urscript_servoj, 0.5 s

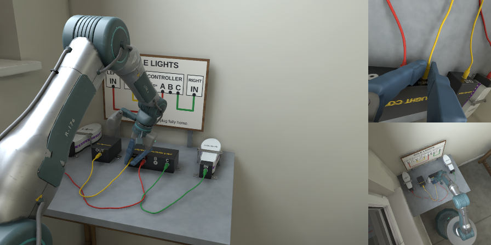R joints 8 42 88 26 54 -19, 647 -3 40, 3 36 -93, 9 93 36, 8. Torso joints 133. Base. Camera -213 -285 521, 94 9 -34, 12 -99 6
servoj([0.1480, 0.7319, 1.5366, 0.4556, 0.9450, -0.3350])
rq_move(231)
set_torso([0.133])
set_base([0.000, 0.000, 0.0000])

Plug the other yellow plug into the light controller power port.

servoj([0.1518, 0.7168, 1.5336, 0.4498, 0.9628, -0.3286])
rq_move(187)
